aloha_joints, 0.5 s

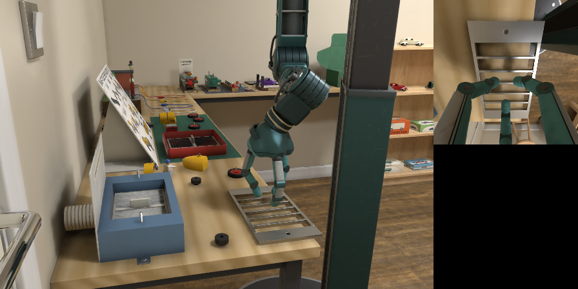R joints -102 -2 94 -39 -102 -80, 93 276 46, 0 -1 -100, -100 6 0, 41, tips 0 -22 154, 21 12 154, -34 20 153. Torso joints 809. Base. Camera 20 1047 401, 23 -92 -30, -97 -24 0
[-1.772, -0.032, 1.643, -0.685, -1.774, -1.396, 0.28, 0.000, -0.022, 0.154, 0.021, 0.012, 0.154, -0.034, 0.020, 0.153, 0.809, 0.000, 0.000, 0.000]

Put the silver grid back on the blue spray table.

[-1.772, -0.032, 1.643, -0.685, -1.774, -1.396, 0.26, 0.000, -0.016, 0.152, 0.015, 0.008, 0.153, -0.043, 0.025, 0.152, 0.809, 0.000, 0.000, 0.000]
